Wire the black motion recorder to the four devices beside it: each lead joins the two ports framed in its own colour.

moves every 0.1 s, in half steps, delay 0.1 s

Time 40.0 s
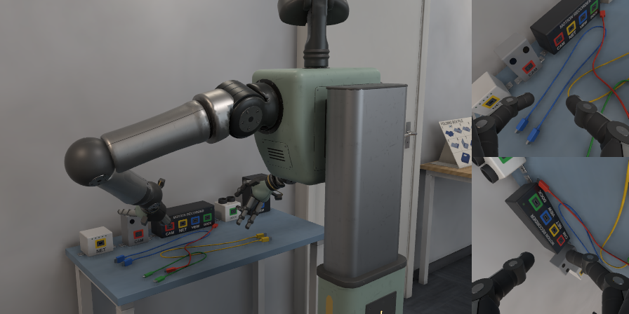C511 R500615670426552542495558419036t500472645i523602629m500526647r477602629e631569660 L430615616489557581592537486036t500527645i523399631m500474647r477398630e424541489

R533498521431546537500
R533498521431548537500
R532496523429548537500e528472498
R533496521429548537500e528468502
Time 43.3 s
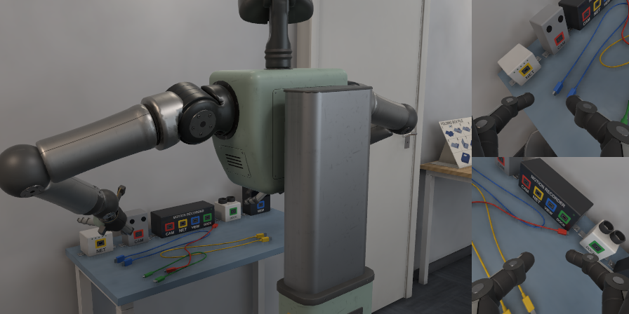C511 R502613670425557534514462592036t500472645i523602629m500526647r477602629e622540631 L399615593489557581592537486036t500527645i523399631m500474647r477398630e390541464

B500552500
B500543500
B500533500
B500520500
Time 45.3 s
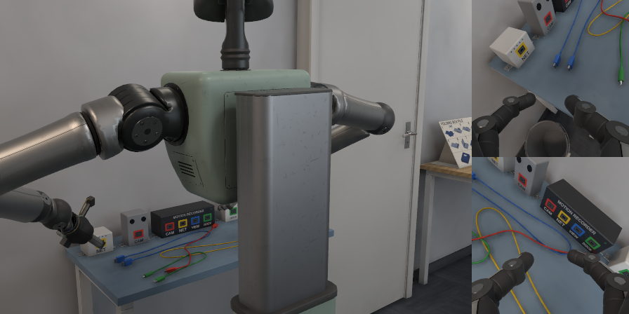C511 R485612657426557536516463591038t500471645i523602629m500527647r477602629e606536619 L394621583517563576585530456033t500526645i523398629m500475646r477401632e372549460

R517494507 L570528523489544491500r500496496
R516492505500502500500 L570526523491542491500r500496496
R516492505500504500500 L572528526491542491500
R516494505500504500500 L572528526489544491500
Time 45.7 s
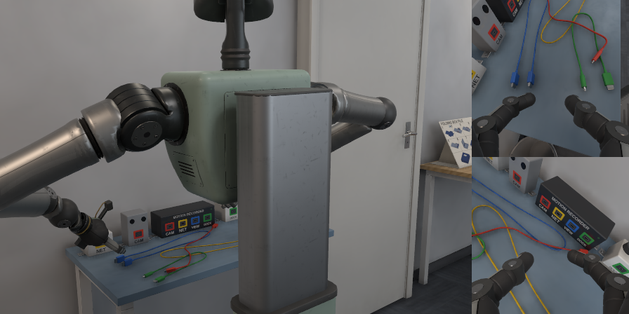C511 R489611659427557538518463591038t500471645i523602629m500527647r477602629e607532619 L410628588544566561568520430033t500526645i523398630m500475646r477401633e372559475

R517494507500504500500 L572528526489544491500e502528606
R517494509500504500500 L572528526488544493500
R517494507500504500500 L572528526488544493500r500496496
R516494505 L570528523491540491500
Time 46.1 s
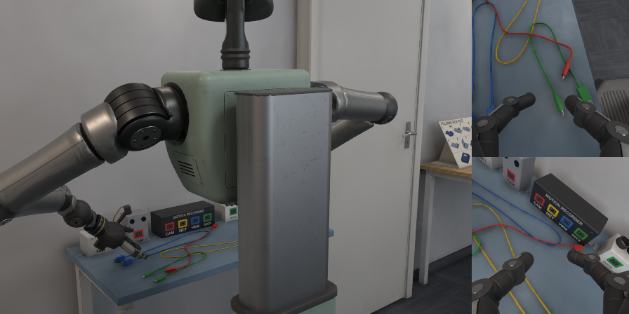C511 R492610661428557540521463591038t500471645i523602629m500527647r477602629e608528619 L426634594565566538542510410033t500526645i523398630m500475646r477402633e373565499

R516492505500504500500 L565528521490538493500
R512494503 L545532513492526495500
R508496501 L525534508496514498500r500496496
L510532501500506500500
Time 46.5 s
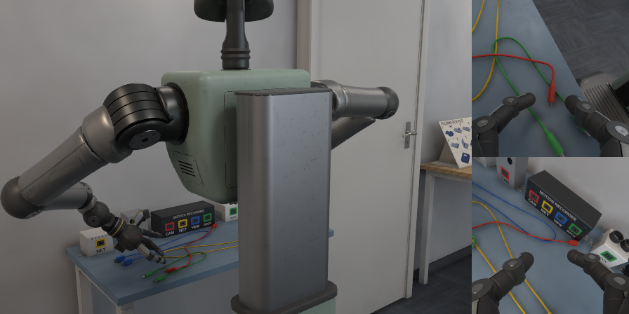C511 R495609663429557541522463590038t500471645i523602629m500527647r477602629e608524618 L438641598575564517520502402033t500526645i523398630m500475646r477402633e379567517

L502522496
L498512496500500500500
Lr500496496
hold
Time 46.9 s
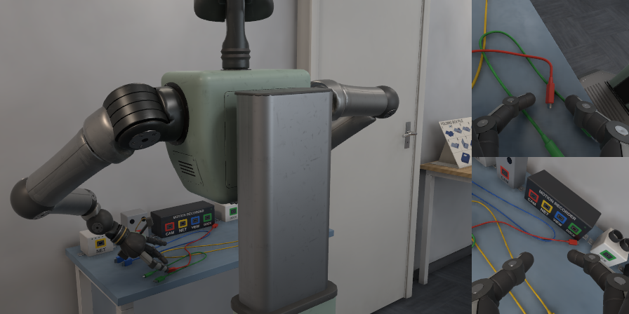C511 R495609663429557541522463590038t500471645i523602629m500527647r477602629e608524618 L439646597575564516519502402033t500526645i523398630m500475646r477402633e381568519

hold
hold
Lr500496496
R498496496 L498498496
L496498496
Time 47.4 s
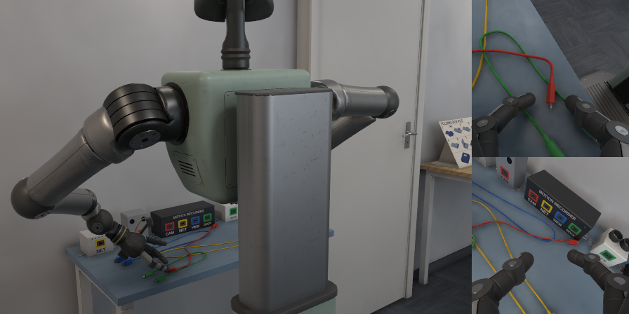C511 R495609663429557541522463590038t500471645i523602629m500527647r477602629e608524618 L439646598575564516519502402033t500526645i523398630m500475646r477403634e381568518

hold
hold
Lr500496497
hold
L502502498t500497500m500502500r500495495
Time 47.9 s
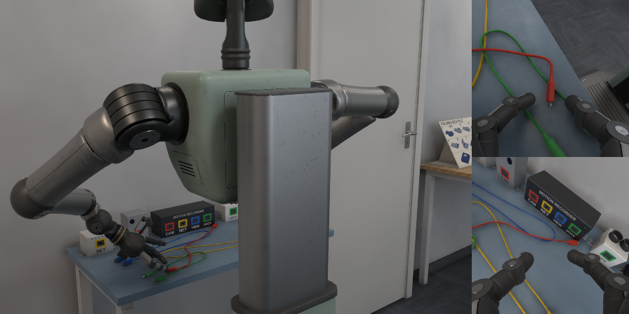C511 R495609663429557541522463590038t500471645i523602629m500527647r477602629e608524618 L439646597575564516519502402033t500526645i523398630m500475646r477402633e380568518

L506512498502500500500t500495500m500505500
L512520499t500495500
L512520501502500500500t500495500m500505500
L510518501t500495500m500505500
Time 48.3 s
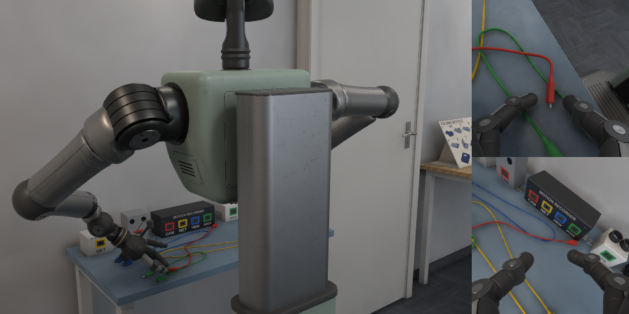C511 R495609663429557541522463590038t500471645i523602629m500527647r477602629e608524618 L440649598575564516519503402025t500522645i523398630m500479646r477402633e382570519

L508514499502500500500t500495500m500505500
L506512498t500500501m500505500
Lt500501500m500505500
Lm500505500
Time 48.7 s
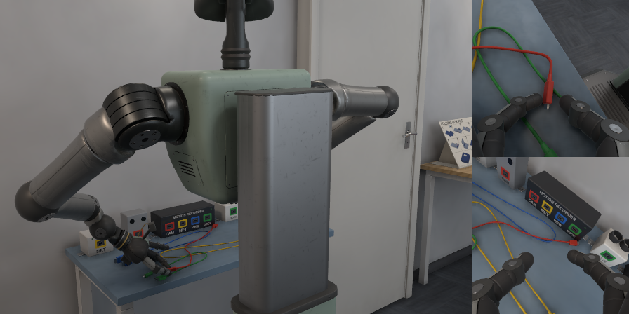C511 R495609662429557541522463590038t500471645i523602629m500527647r477602629e608525618 L441650598575564517518504402017t500520645i523398630m500484646r477401632e383570520

Lm500505500
Lm500505500
Lt500501501m500505500
R494498494500502502500 L504508498m500505500
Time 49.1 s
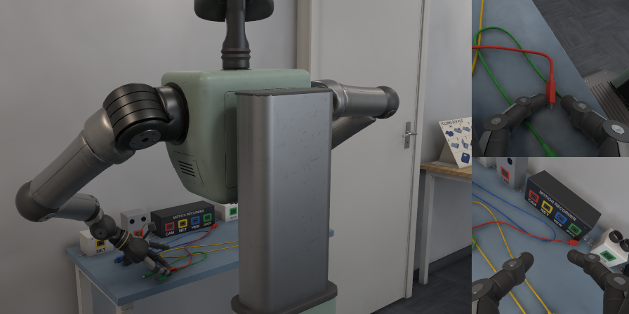C511 R495609663429557541522463590038t500471645i523602629m500527647r477602629e608525618 L441650598575564517518504402013t500521644i523398630m500490647r477401632e383570520

R483500485494502504500 L504500498m500501500
R464504469488504505500 L504486498t500495499i500501500m500508496r500497498
R443508452479508510500 L504468496502502500500t500489497i500503503m500515492r500501500
R429512436473510514500 L496452498506504498500t500484494i500506505m500522488r500503503
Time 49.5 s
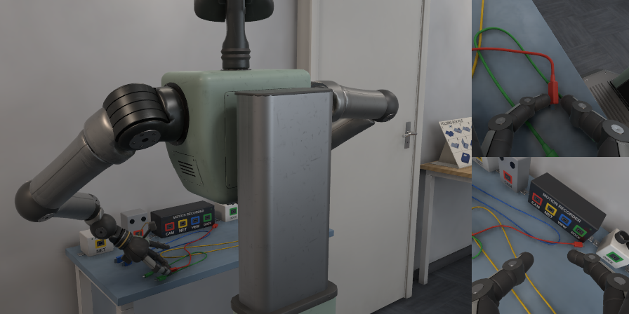C511 R489610658428558539526470592038t500471645i523602629m500527647r477602629e607533619 L442648598575564516518504402006t500520644i523400632m500496645r477401632e382570519

R421510430473510514500 L484452501516508499500t500502501i500499499m500494503r500499499
R415510425471510514500 L476462504524514498500t500501502i500495496m500494505r500495496
R417512430471512514500 L467476508532520498500t500499502
R419514432471512514500 L463484509536522499500
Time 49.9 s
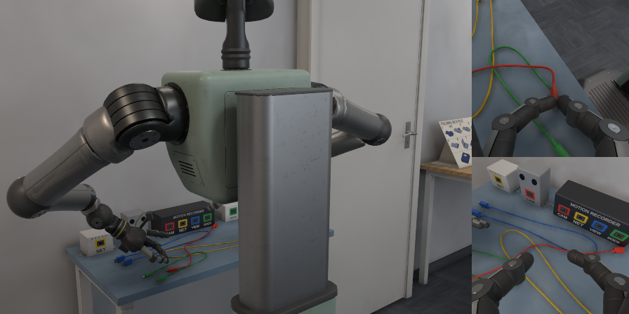C511 R472613644425557533536494593038t500471645i523602629m500527647r477602629e600553618 L438639599577561519510517402002t500517644i523399631m500496646r477399631e378566517

R421514430471510514500 L463488509538522499500t500496500
R421514430471510514500e443584488 L463488509538524499500t500495500
R419514430471510516500 L461488509538524499500t500495500e492474525
R419512430471512516500 L461486511538524497500t500495500
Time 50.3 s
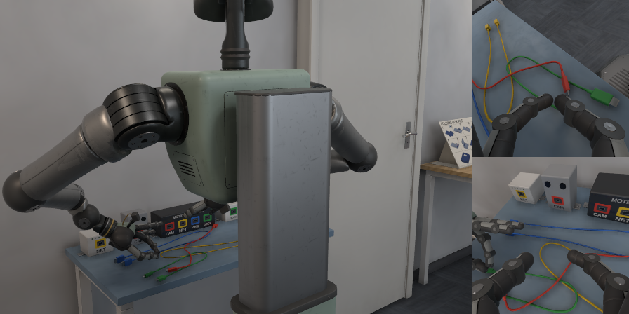C511 R454616629421556526543518589038t500471645i523602629m500527647r477602629e588572614 L430636602581555522494544411000t500513645i523399631m500496647r477397629e376561519

R421512430471512514500 L463488511536522497500t500495500
R423514430471510514500 L465488511536522499500m500502499
R425514434473510514500e435562461 L465490509536522499500t500496498i500501500m500507497r500502502
R432514441475508512500 L465490509538524499500i500502502m500507497r500504503
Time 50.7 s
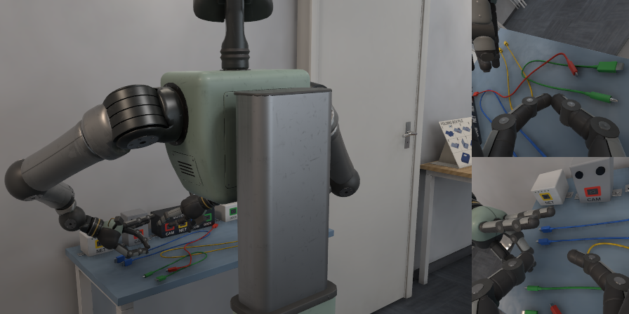C511 R437619614417552521546542578038t500471645i523602629m500527647r477602629e574588605 L421634605585547522481567428000t500509646i523399631m500494647r477397629e377557526

R447514460483506509500 L465490511538524499500t500497498i500503502r500505504
R467516479492504505500 L469488510532520498500i500502501r500504503
R483512491 L479490506524514500500r500506505
R492506497 L490494503514508501500i500499499r500506505
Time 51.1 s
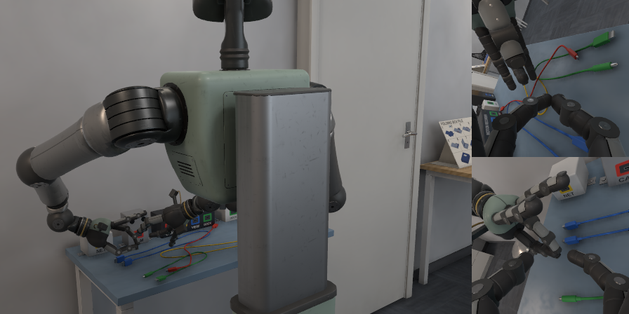C511 R426623607415550519547553571038t500471645i523602629m500527647r477602629e566594600 L414632607589541519473583451000t500509645i523406636m500495647r477402633e380552536

L496496500506504500500
Lr500501500
Lt500497499m500505498r500498498
Lr500499499
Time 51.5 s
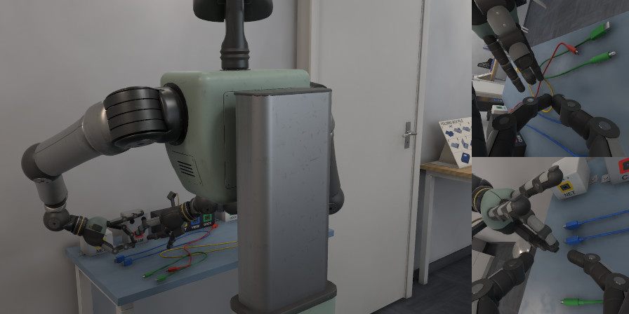C511 R426623607415550519547553571038t500471645i523602629m500527647r477602629e565594600 L413631608590540519471585456000t500509645i523408638m500495647r477408637e381551537

Lr500502501
hold
R502500500 L504498498
L506498498t500498499
hold
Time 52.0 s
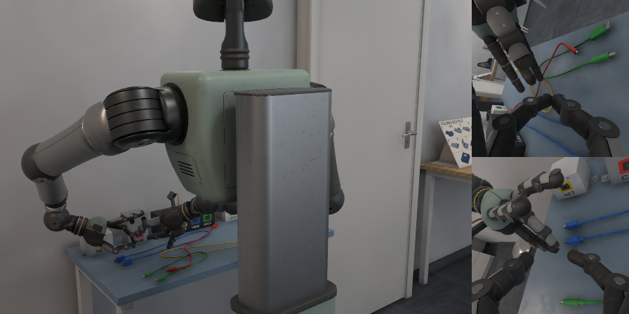C511 R426624607415550519547553571038t500471645i523602629m500527647r477602629e566594600 L413631608590540519471585456000t500510645i523408638m500495647r477409638e380552537

R502498498 Lm500504498
Lt500498498
Rt500501500m500499500 Li500496497
R512496507504498498500t500503499m500496499 Lt500501499m500499499r500498499
R525494518510494495500t500501500m500499500 Lt500510500i500493495m500488500r500493495
R545490538519490491500e535466539 Lt500517500i500493494m500479500r500490493
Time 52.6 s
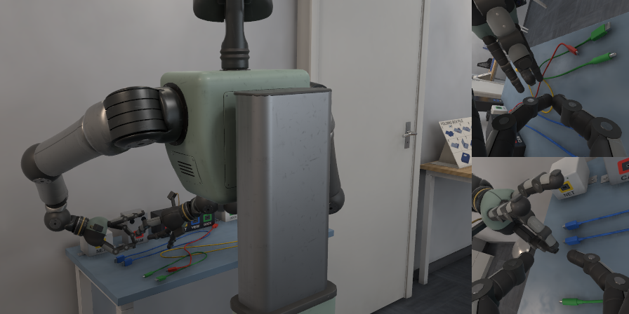C511 R427623608416550519546551573035t500472645i523602629m500526646r477602629e568593602 L413631607590540519471585456000t500511644i523406636m500495646r477408637e380552537

R564486553527488488500e552450550 L502498498t500517501i500493494m500479501r500491493
R575484564533486486500e560438551 L494492496i500495495m500486500r500494495
R577484564535484487500 L484484493t500506500i500497497m500494500
R577484564535482487500 L469474490498498502500r500498498
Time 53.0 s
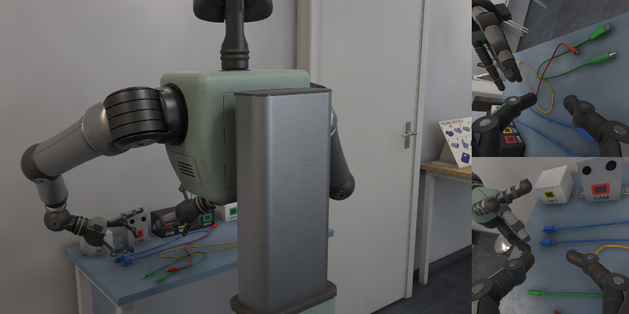C511 R441621620418553522543530585036t500472645i523602629m500526647r477602629e581580612 L412630607590540519471585456035t500527645i523399630m500474647r477399631e380551536

R577484564533482484500 L453464484496494502500t500501500
R577484566533484484500 L452464476488478503500t500499500
R577484566535484485500 L458472467475460506500t500499500
R576484560535484485500 L463480459469448508500e453524346
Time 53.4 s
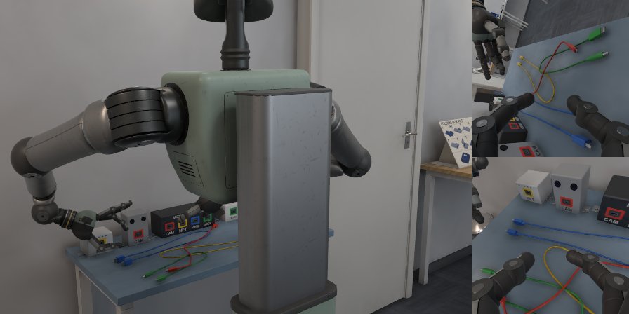C511 R458617635421556526533502594036t500472645i523602629m500526647r477602629e593563617 L403624604586544526475581446036t500528645i523398629m500474647r477399631e371549522

R576482560535484487500 L465482457469440508500e468524337
R577482564533484486500 L469484460470432504500e484518344
R575484564533486486500 L471484464472430498500
R558488551527490488500 L473484464476430494500
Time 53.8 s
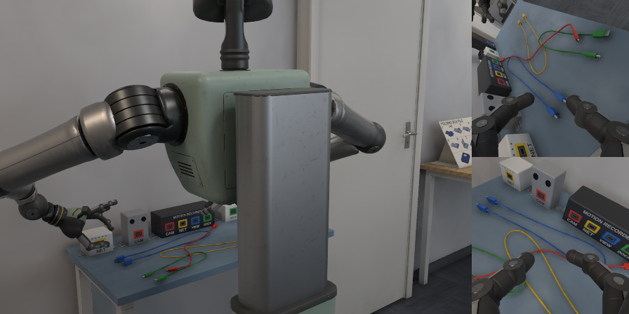C511 R475614649424557531520474595036t500472645i523602629m500526647r477602629e603545619 L395621596566556550503564423036t500527645i523398629m500474647r477399631e367552488

R540494533517492491500 L475488464481430493500
R521496518508496497500 L475488462485428489500
L475488462489428487500
L473488460493428485500
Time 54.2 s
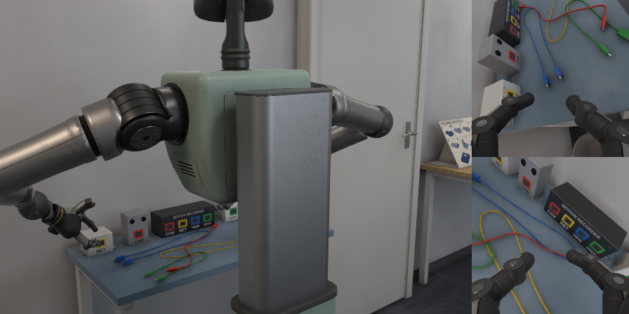C511 R482612656425557534513463592036t500472645i523602629m500526647r477602629e605539619 L388619589537562569547551428036t500527645i523398629m500474647r477399631e370548465

L475488462497428482500
L475490464504428480500
L474492466507430483500
L480492472507446486500
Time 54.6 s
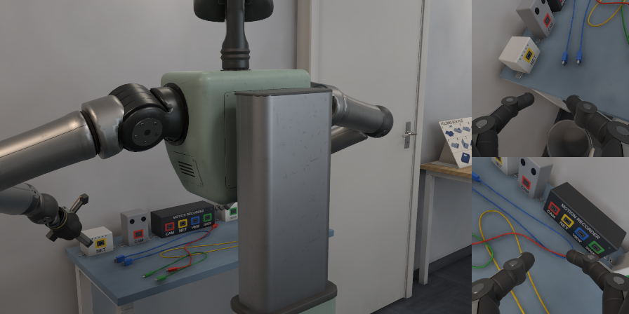C511 R482612656425557534514463592036t500472645i523602629m500526647r477602629e605539619 L382617581504560580583542464036t500527645i523398629m500474647r477399631e373542453

L488494479507462488500
L493496489504480494500
hold
hold
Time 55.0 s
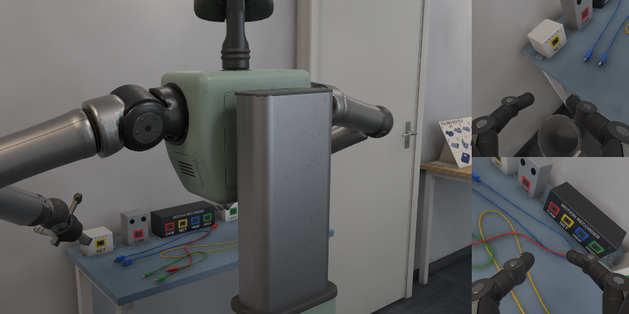C511 R482612656425557534514463592036t500472645i523602629m500526647r477602629e605539619 L379616577489557581592537487036t500527645i523398629m500474647r477399631e374542451

hold
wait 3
L500498500
hold
hold
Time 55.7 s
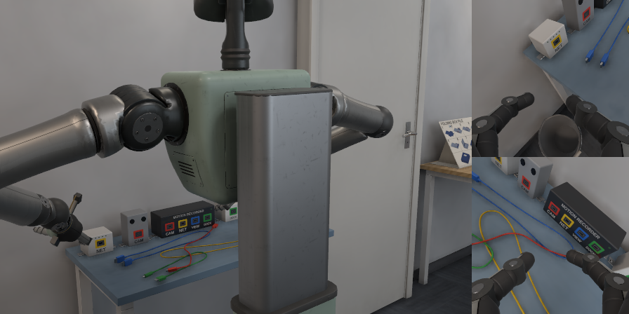C511 R482613656425557534514463592036t500472645i523602629m500526647r477602629e605539619 L379616578489557581592537486036t500527645i523398629m500474647r477399631e374542451

hold
R504498500t500499500m500501500 L514504503500506498500t500499500m500502500r500498498e495500508
R508496501 L527510508496516498500t500496499i500502502m500507498r500500499
R512496503500502500500 L547516516494528496500t500499500i500499500m500501500r500498498
R514494505500504500500t500499500m500501500 L563522521490538493500r500496497
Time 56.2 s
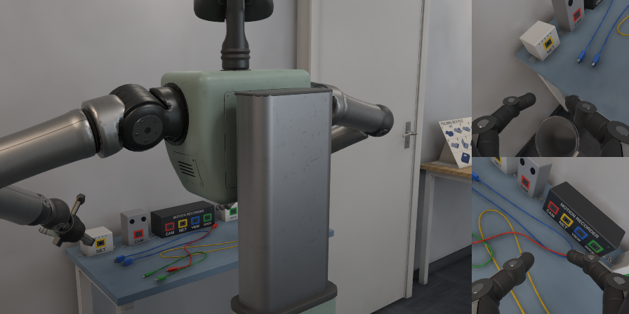C511 R483612656426557535514463592037t500472645i523602629m500527647r477602629e605538619 L384618580499559581590535475030t500526645i523398629m500477646r477401632e373543453

R516494507 L570526523489542491500r500497498
R517494507502504500500 L572526526489544491500r500497497
R517494507 L572526526491544491500r500499499
R516494507500504500500 L572524526491544491500
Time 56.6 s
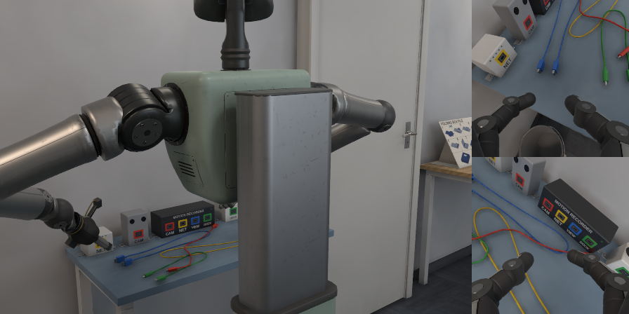C511 R487611658427557537517462591038t500471645i523602629m500527647r477602629e607534619 L400624585528564571579526445033t500526645i523398630m500475647r477399631e372552463

R516494507 L572526526489546491500r500497498
R516494505500504500500 L572528526488544493500
R518494505 L574528528488544493500r500499499
R517494507500504500500 L574526528489544491500
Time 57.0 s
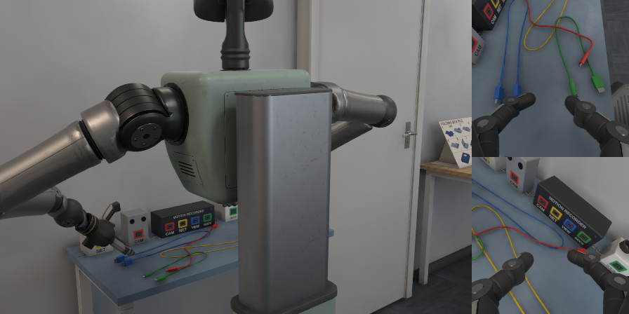C511 R490610660428557539519463591038t500471645i523602629m500527647r477602629e607530619 L417630591553567553558517421033t500526645i523399630m500475647r477397629e372561481

R517494507 L574526528489546491500
R516494507500504500500 L572528526488544493500e515516623
R518494505 L572528526490542493500e522508628
R516494505502504500500 L566528523490540493500
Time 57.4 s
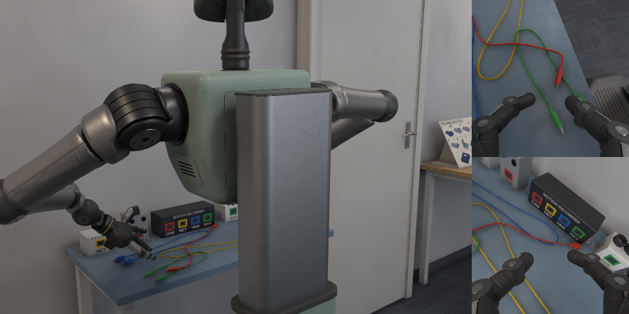C511 R493609662429557540521463590038t500471645i523602629m500527647r477602629e608526619 L433637597571566527530507405033t500526645i523399630m500475647r477397629e375565507

R512494503 L547532516492528495500
R508496501 L529536508496516498500
R502496498500500500500 L510530501
L502522498500502500500
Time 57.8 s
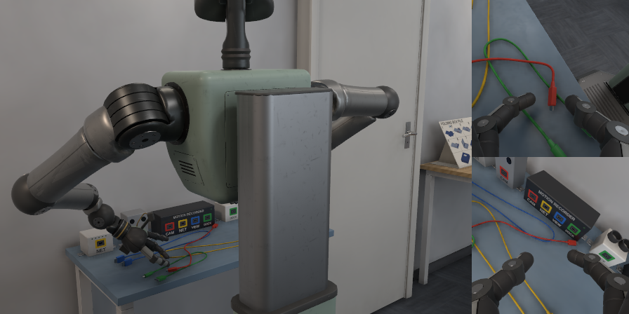C511 R495609663429557542522462590038t500471645i523602629m500527647r477602629e608524618 L440644599575564514516502401033t500526645i523399630m500475647r477398629e381567521

R498496496
L500502498
hold
hold
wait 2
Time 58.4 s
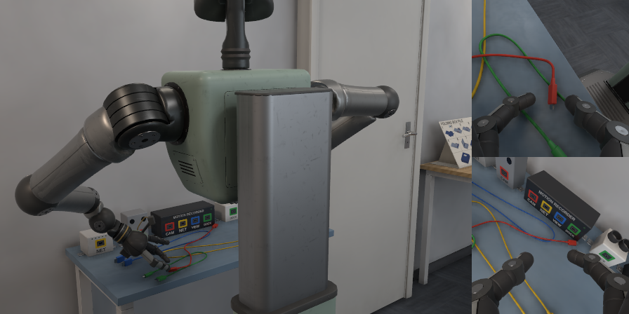C511 R495609663429557542522462590038t500471645i523602629m500527647r477602629e608524618 L440645599575564513516502401033t500526645i523399630m500475647r477398629e382567522

hold
R498498496 L498498496
hold
R498496496
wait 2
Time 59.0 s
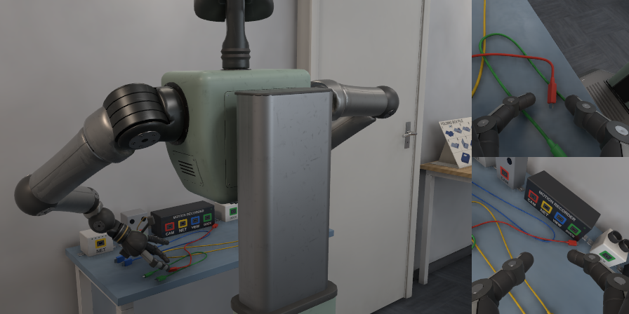C511 R495609663429557542522462590038t500471645i523602629m500527647r477602629e608524618 L440645599575564513516502401033t500526645i523399630m500475647r477398629e381567522

L504510498t500497500i500499499m500503500
L508520497t500495500m500505500
L510524497502498500500m500505500
L510520499t500495500m500505500
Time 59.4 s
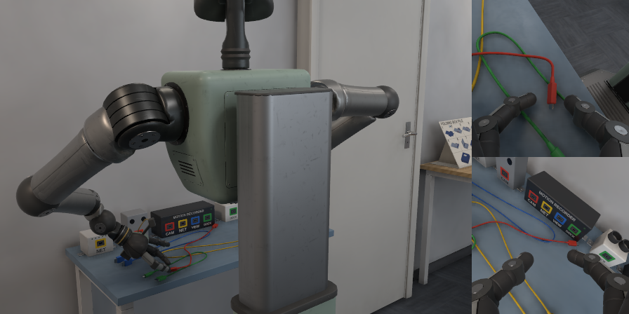C511 R495609663429557542522462590038t500471645i523602629m500527647r477602629e608524618 L441648599575564513516502401027t500523645i523399631m500478647r477398629e383569522

L508516499t500495500m500505500
L506512498m500505500
L506512498t500501500m500505500
Lm500505500
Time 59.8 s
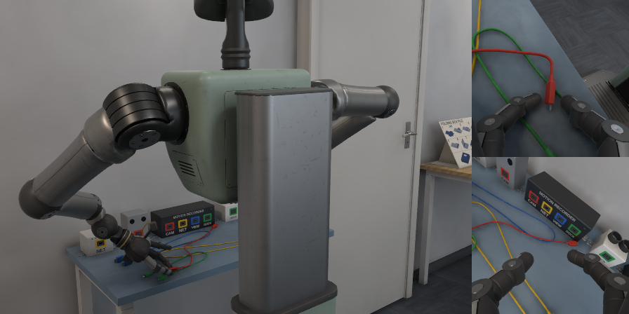C511 R495608662429557542522462590038t500471645i523602629m500527647r477602629e608524618 L442650599575564514516503401019t500520644i523399631m500484647r477397629e384569522

Lm500505500
L504512498502500500500t500502501m500505500
Lt500502501m500505500
R498498496 L504510498t500502501m500505500
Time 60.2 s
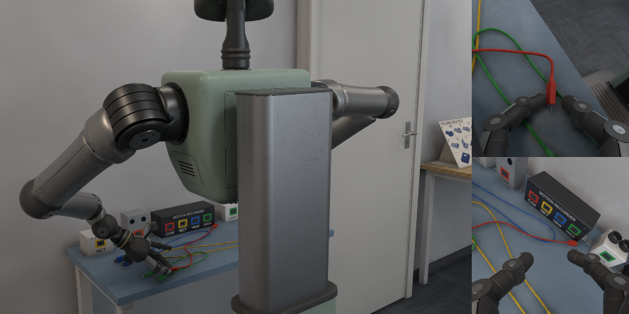C511 R495608662429557542522462590038t500471645i523602629m500527647r477602629e608525618 L442650599576564514516503401015t500521644i523399631m500489647r477397629e384570523

R487502487496502502500 L504502498m500506500
R472504476490504505500 L504492496t500502501m500506500
R449506456481508511500 L504472496t500502501m500506500
R430508439475510512500 L500454498504502500500
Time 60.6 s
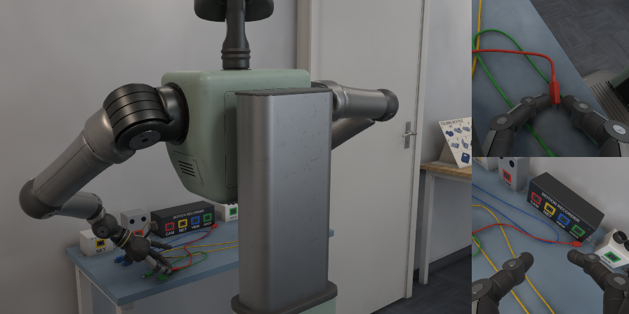C511 R491609659429557540526468591038t500471645i523602629m500527647r477602629e607531619 L443649599576564514516503401010t500523644i523399631m500495647r477397629e383569521

R421512430471510514500 L486452501514506499500t500494498i500499499m500509495r500502502
R417512430471510514500e466592503 L476460502522512498500t500499500i500498498m500502499r500501500
R419512432471510514500 L467472506530518498500t500496500m500498500
R417512430469512516500 L463480509536522499500t500497501m500494502r500499499
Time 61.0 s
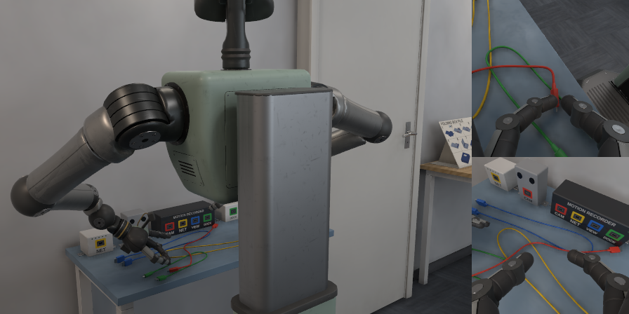C511 R474612645425558533535491593038t500471645i523602629m500527647r477602629e600551619 L439640600577562517510514402002t500521644i523400631m500501645r477399631e379565519

R421514430469512516500 L461488509536522497500
R421514430471510514500 L461488509538522497500t500496501
R419514430471510514500 L461488509538522497500t500496500
R419514430471510514500 L461488507538522499500t500495500r500498498
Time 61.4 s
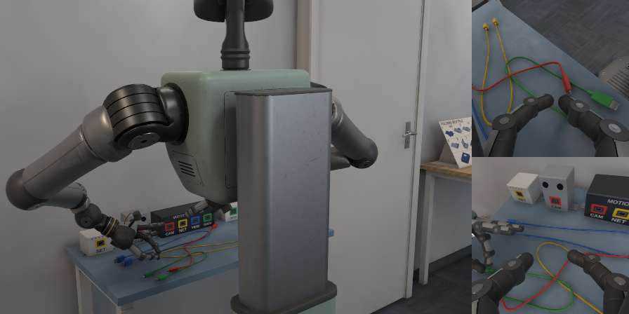C511 R456616630422556527542517589038t500471645i523602629m500527647r477602629e589570615 L431637602581555520494541409004t500518645i523400631m500496646r477399631e377562521

R419514428471510516500e434578473 L461488509538522499500t500495500
R421514430471512516500e432572467 L461488511538524497500t500495500
R423512432471512514500e431568461 L463488511538524497500t500495500
R430514441473510512500e437558459 L465488509538522499500t500495500
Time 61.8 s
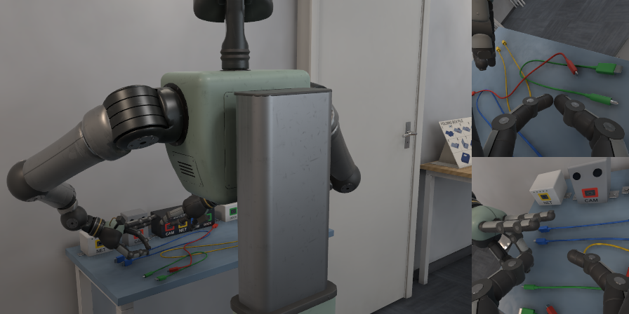C511 R438619615418552522546540579038t500471645i523602629m500527647r477602629e575586608 L422634605586548521481565427000t500512645i523400631m500496647r477400631e378557528

R443516454481506511500e446544466 L465490509538522499500t500495500
R460514473490504505500e461526479 L465490509534520499500t500498499m500503499
R477512488 L473490508526516498500t500492496i500500499m500513494r500500499
R490508497500500502500 L486494505516510499500t500497498i500504503m500507497r500504503
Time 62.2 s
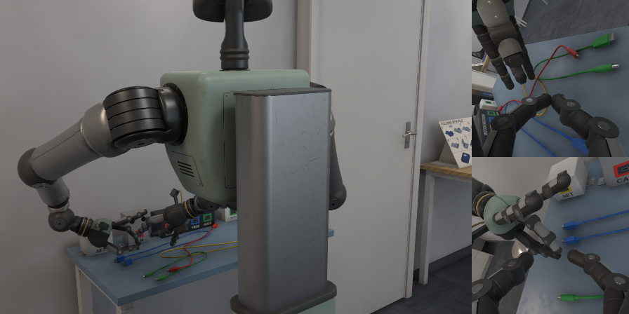C511 R427622607416550519547553571038t500471645i523602629m500527647r477602629e566593602 L414632607589541519473582450000t500510645i523400631m500495647r477400631e381552537

L496496500508506501500r500504503
Li500501501
L502498496
hold
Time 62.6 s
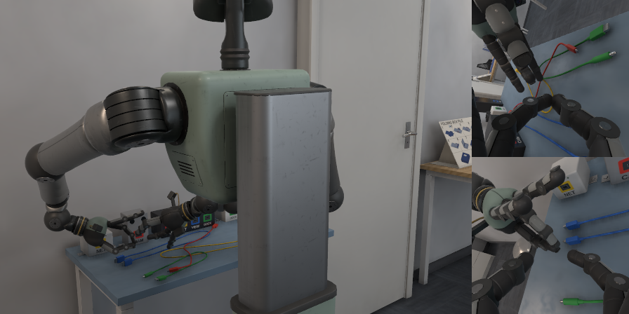C511 R426623607415550519547553571038t500471645i523602629m500527647r477602629e566593602 L413631608590540518471585456000t500510645i523407637m500496647r477408638e382552539

R500498500 Lm500505498
Lt500497499
R502498500 L504498498
R502500500 Lm500504498
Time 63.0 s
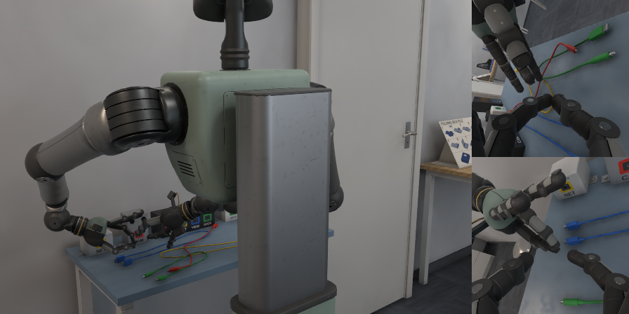C511 R426623607415550519547553571038t500471645i523602629m500527647r477602629e566593602 L413632608590540518471585455000t500510645i523404635m500496647r477408638e382552539

R502500500 L504498498t500498499
hold
hold
hold
R506498500 Lt500499499m500502499r500497498
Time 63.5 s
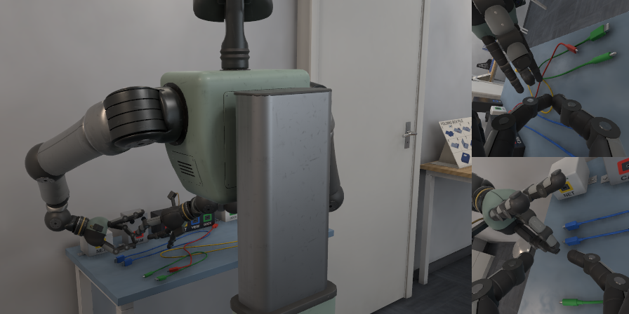C511 R426623608415550519547553571038t500471645i523602629m500527647r477602629e566593602 L413632608590540518471585455000t500510645i523404635m500496646r477408638e382552539

R510496505 Lt500507500i500497497m500492500r500493495
R517496507 Lt500515500i500496496m500482501
R521494510 L500498498t500517500i500493494m500479500r500496497
R525496512 L492490495t500513500i500492493r500496497
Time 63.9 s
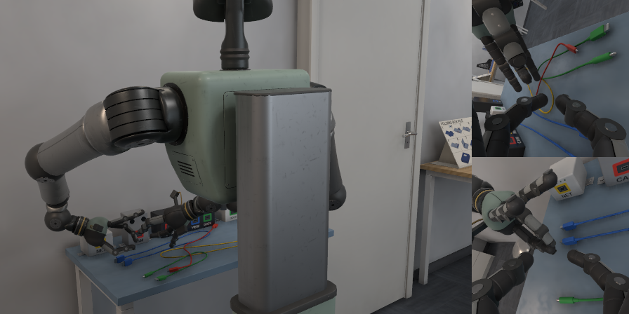C511 R429623609415550519547553571038t500471645i523602629m500527647r477602629e569591603 L413632608590540518471585455020t500521645i523404634m500482647r477404635e382552539

R525496514 L481482493t500507500m500492500r500496497
R527494514 L467472489500498500500i500497497r500496496
R525494512 L465468487494494502500i500498498r500496496
R525496512 L487478485484488505500t500499500m500501500
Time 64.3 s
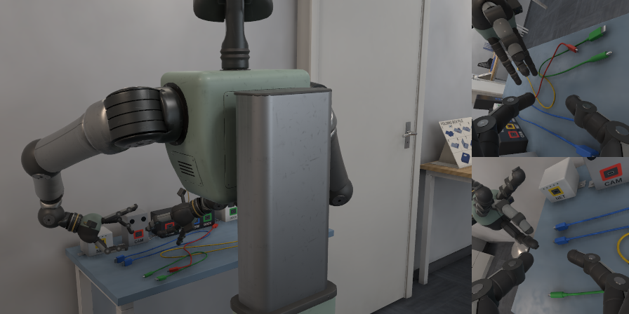C511 R434622613415550519546553571038t500471645i523602629m500527647r477602629e574588605 L407627606589541519472584453035t500527645i523399631m500474647r477400631e379548537

R525494512 L517494485473482506500t500499500i500497497m500501500
R525494514 L537506485467476506500e475526434
R525496512 L547512488465472507500e479532432
R525496512 L551514488463470509500
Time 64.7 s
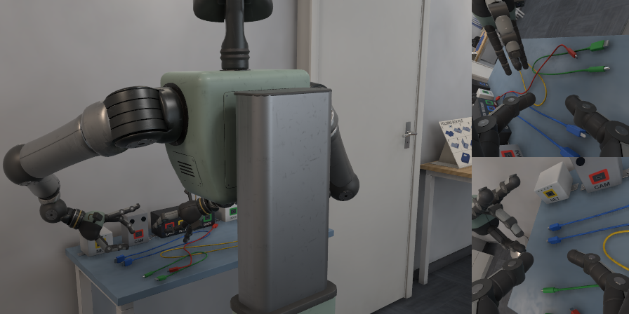C511 R440621616415550519546553571038t500471645i523602629m500527647r477602629e579585607 L413628604584550523478569431033t500527645i523399631m500475647r477398629e373552523

R525494514e519476515 L551516490463470509500
R525494514 L551516490463472507500
R525496514 L551516490463472507500
R525498514 L551516490463472507500
